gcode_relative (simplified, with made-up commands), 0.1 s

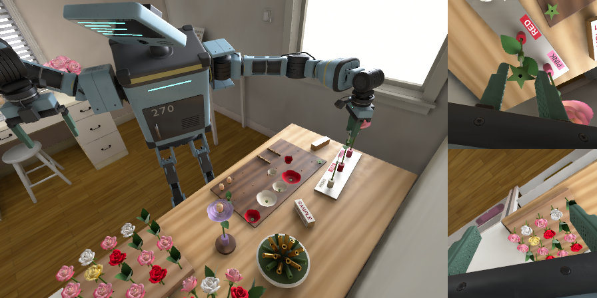R 320 -382 432, 0 0 -100, 0 100 0, 110. L 493 611 225, 1 0 -100, -91 42 -1, 34. Base. Camera 1011 -84 780, -74 23 -63, 37 93 -9

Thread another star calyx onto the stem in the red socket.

T2 G91 G1 X0.1 Y-0.5 Z-2.2 A0.0 B0.0 C0.0 S31.1
